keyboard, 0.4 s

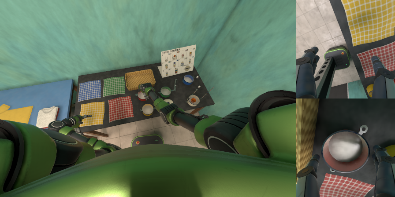R -54 942 506, 0 100 0, 61 0 -79, 126, tips 0 -75 146, 12 74 147, -12 74 147. L -496 798 152, 0 100 0, 24 0 97, 126, tips 0 75 145, 12 -74 147, -12 -74 147. Base. Camera 1002, 0 90 43, 100 0 0

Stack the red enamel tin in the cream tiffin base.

R> f8
